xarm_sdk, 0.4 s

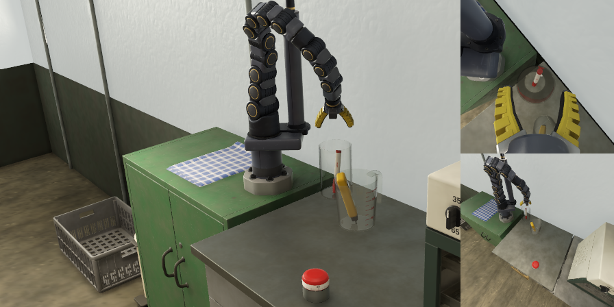R 79 225 241, -49 0 -87, 0 100 0, 67. Camera 1833 299 856, -91 -21 -37, -19 98 -9
arm.set_servo_cartesian([79.4, 225.2, 241.1, -179.9, -29.3, 180.0])
arm.set_gripper_position(646)

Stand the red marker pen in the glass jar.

arm.set_servo_cartesian([94.2, 225.0, 259.1, -179.9, -29.4, 180.0])
arm.set_gripper_position(846)
